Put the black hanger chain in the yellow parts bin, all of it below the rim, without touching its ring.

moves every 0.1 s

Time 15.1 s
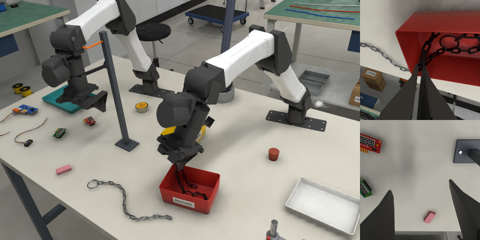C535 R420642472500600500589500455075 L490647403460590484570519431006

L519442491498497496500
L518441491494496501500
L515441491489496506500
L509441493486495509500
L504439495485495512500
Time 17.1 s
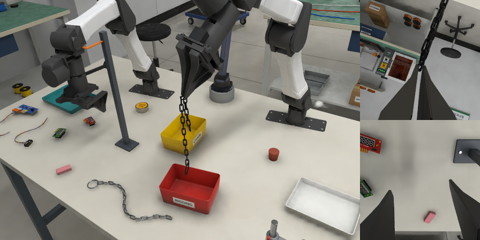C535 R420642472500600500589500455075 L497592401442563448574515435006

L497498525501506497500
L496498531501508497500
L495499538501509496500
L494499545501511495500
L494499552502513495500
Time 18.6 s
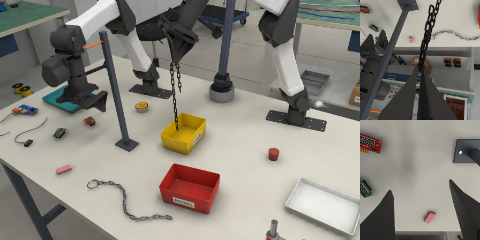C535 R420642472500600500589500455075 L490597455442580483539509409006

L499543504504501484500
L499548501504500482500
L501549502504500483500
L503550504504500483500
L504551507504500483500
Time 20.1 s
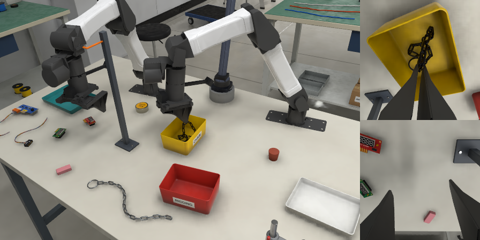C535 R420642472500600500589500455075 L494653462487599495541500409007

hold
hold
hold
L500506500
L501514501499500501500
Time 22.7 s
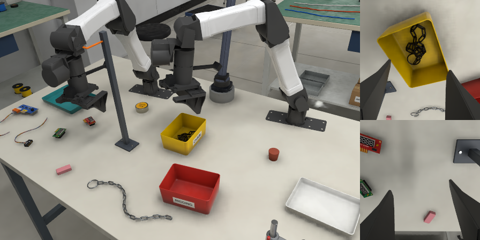C535 R420642472500600500589500455075 L502640464487599494541500409075

hold
hold
hold
hold
hold
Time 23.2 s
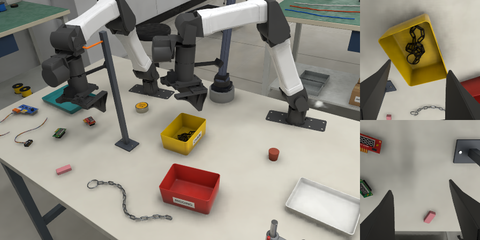C535 R420642472500600500589500455075 L503638464487599494541500409075

hold
hold
hold
hold
hold
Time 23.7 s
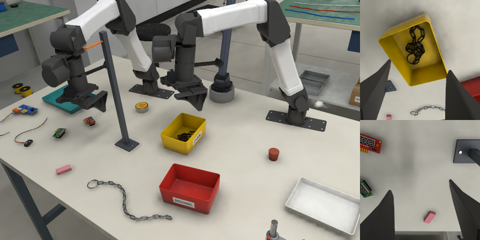C535 R420642472500600500589500455075 L503638464487599494541500409075

done
